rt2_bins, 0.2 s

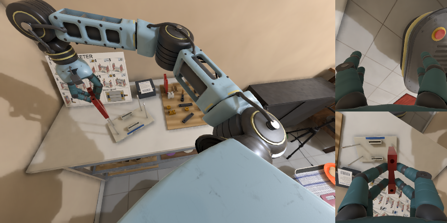R 525 -66 1067, 0 0 -100, 14 99 0, 9, tips 19 -11 131, 19 15 131, -19 14 131, -19 -12 131. L 93 291 373, 0 0 -100, 0 -100 0, 112, tips 19 66 131, 19 -66 131, -19 -66 131, -19 66 131. Base. Head -44 52. Camera 107 -51 1356, 44 -44 -78, -70 -72 0

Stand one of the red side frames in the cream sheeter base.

0 128 128 127 128 128 128 255 128 128 128 128 128 128 128 128 128 128 128 128 128 128 128 128 128 128 0 128 128 128 128 128 128 128 128 128 128 128 128 128 128 128 128 128
